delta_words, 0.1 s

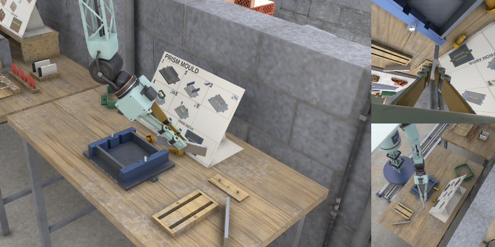R 20 790 1186, 70 71 -10, 25 -10 96, 9. Base. Camera 912, 3 52 85, 100 -5 0

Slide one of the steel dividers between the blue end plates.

R left 60 up 8 away 11 tipnear 2 cw 11 close 9 B500500500
